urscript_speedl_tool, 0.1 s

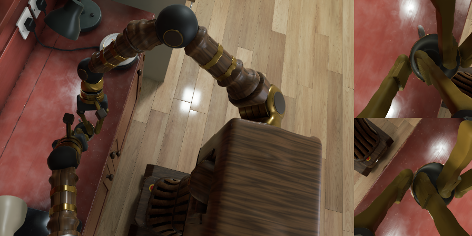R -118 887 271, 1 82 -57, -98 -10 -15, 3. L -172 887 253, -7 82 56, 95 -12 29, 6. Camera 1037, 16 93 34, 99 -17 0

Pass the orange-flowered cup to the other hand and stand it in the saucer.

speedl(in_tool([0.000, 0.000, 0.000, 0.00, 0.00, 0.00]), a=5) # right
rq_move(255) # right
speedl(in_tool([0.000, 0.000, 0.000, 0.00, 0.00, 0.00]), a=5) # left
rq_move(189) # left
